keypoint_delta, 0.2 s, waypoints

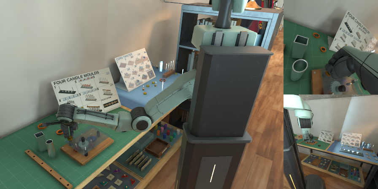R -369 746 883, -1 100 0, -24 -1 97, 0, tips 36 61 141, 29 68 149, 7 69 149, -13 52 67. Base. Camera 821, 1 47 88, 100 -3 0

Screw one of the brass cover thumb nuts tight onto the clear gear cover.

R502499495503500496501501504t486481506i501506500m501505499r500497508 B500500500
